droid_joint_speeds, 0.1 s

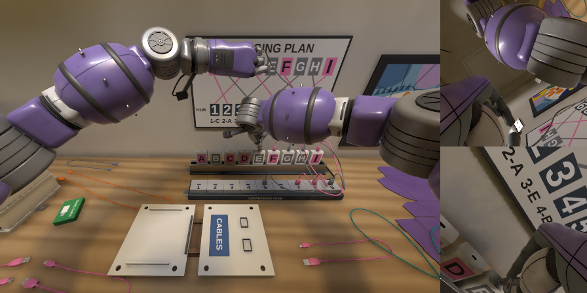R joints 132 21 -109 74 53 -74 59, 702 -151 122, 8 -41 -91, 99 -4 11, 0, tips 15 39 124, 16 55 126, 7 45 63, -10 43 56. L joints 122 27 -66 82 127 -33 -125, 641 -91 400, 79 -61 -5, 61 79 0, 4, tips 17 -33 107, 18 -59 108, 6 -45 63, -10 -43 57. Torso joints 342. Base. Head 0 33. Camera 200 0 442, 84 0 -54, 0 -100 0

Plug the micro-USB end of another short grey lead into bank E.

[-0.01, 0.03, -0.02, 0.12, -0.12, -0.01, 0.16, 1.00, 0.004, 0.034, -0.011, 0.009, -0.039, -0.019, 0.000, 0.000, 0.000, 0.000, 0.000, 0.000, 0.00, 0.00, 0.00, 0.00, 0.00, 0.00, -0.01, 1.00, 0.000, 0.000, 0.000, 0.000, 0.000, 0.000, 0.000, 0.000, 0.000, 0.000, 0.000, 0.000, 0.000, 0.000, 0.000, 0.00, 0.00, 0.00]
